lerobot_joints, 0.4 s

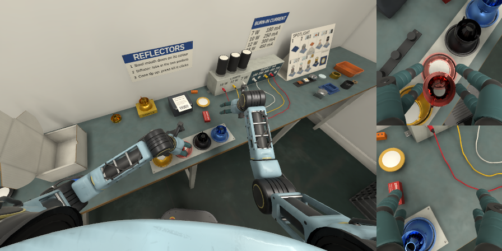R joints 24 0 -7 89 -2 -81 98, 616 -199 921, 53 -1 -85, -2 -100 0, 112, tips 19 -66 131, 19 66 131, -19 66 131, -19 -66 131. L joints 14 30 -48 123 16 -82 121, 415 61 892, 44 -21 -87, -45 -89 -1, 49, tips 19 33 131, 19 -32 131, -19 -33 131, -19 34 131. Torso joints 766. Base. Camera 126 5 1456, 58 4 -82, 7 -100 0
{"right_j1.pos": 24.0, "right_j2.pos": 0.2, "right_j3.pos": -7.1, "right_j4.pos": 89.1, "right_j5.pos": -1.6, "right_j6.pos": -81.0, "right_j7.pos": 98.4, "right_grip.pos": 100, "right_thumb_x.pos": 18.6, "right_thumb_y.pos": -65.8, "right_thumb_z.pos": 130.8, "right_index_x.pos": 18.6, "right_index_y.pos": 65.9, "right_index_z.pos": 130.9, "right_middle_x.pos": -18.6, "right_middle_y.pos": 65.9, "right_middle_z.pos": 131.0, "right_ring_x.pos": -18.6, "right_ring_y.pos": -65.5, "right_ring_z.pos": 131.2, "left_j1.pos": 13.9, "left_j2.pos": 30.0, "left_j3.pos": -48.4, "left_j4.pos": 123.4, "left_j5.pos": 15.9, "left_j6.pos": -82.0, "left_j7.pos": 120.7, "left_grip.pos": 44, "left_thumb_x.pos": 18.6, "left_thumb_y.pos": 32.7, "left_thumb_z.pos": 131.0, "left_index_x.pos": 18.6, "left_index_y.pos": -32.4, "left_index_z.pos": 130.9, "left_middle_x.pos": -18.6, "left_middle_y.pos": -33.3, "left_middle_z.pos": 131.0, "left_ring_x.pos": -18.6, "left_ring_y.pos": 33.6, "left_ring_z.pos": 131.2, "t1.pos": 766.5, "forward.pos": 0.0, "left.pos": 0.0, "turn_left.pos": 0.0}

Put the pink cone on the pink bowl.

{"right_j1.pos": 24.0, "right_j2.pos": 0.2, "right_j3.pos": -7.1, "right_j4.pos": 89.1, "right_j5.pos": -1.6, "right_j6.pos": -81.0, "right_j7.pos": 98.4, "right_grip.pos": 100, "right_thumb_x.pos": 18.6, "right_thumb_y.pos": -65.8, "right_thumb_z.pos": 130.6, "right_index_x.pos": 18.6, "right_index_y.pos": 65.8, "right_index_z.pos": 131.0, "right_middle_x.pos": -18.6, "right_middle_y.pos": 65.8, "right_middle_z.pos": 131.4, "right_ring_x.pos": -18.6, "right_ring_y.pos": -66.4, "right_ring_z.pos": 131.6, "left_j1.pos": 16.0, "left_j2.pos": 26.8, "left_j3.pos": -49.4, "left_j4.pos": 119.4, "left_j5.pos": 15.7, "left_j6.pos": -81.5, "left_j7.pos": 119.7, "left_grip.pos": 44, "left_thumb_x.pos": 18.6, "left_thumb_y.pos": 32.4, "left_thumb_z.pos": 131.0, "left_index_x.pos": 18.6, "left_index_y.pos": -32.9, "left_index_z.pos": 131.0, "left_middle_x.pos": -18.6, "left_middle_y.pos": -22.8, "left_middle_z.pos": 129.7, "left_ring_x.pos": -18.6, "left_ring_y.pos": 22.6, "left_ring_z.pos": 129.2, "t1.pos": 766.4, "forward.pos": 0.0, "left.pos": 0.0, "turn_left.pos": 0.0}
